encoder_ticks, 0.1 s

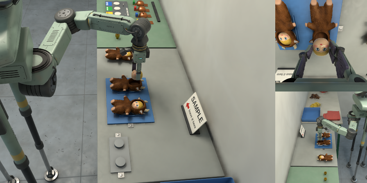R joints -74 97 76 113 -101 -99 -33, 653 129 112, 3 0 -100, 13 99 0, 50. Torso joints 617. Base. Camera 368 -728 899, 23 66 -71, 97 -24 8
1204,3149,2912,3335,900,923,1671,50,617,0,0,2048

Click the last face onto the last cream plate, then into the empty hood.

1183,3124,2930,3367,925,938,1666,41,617,0,0,2048
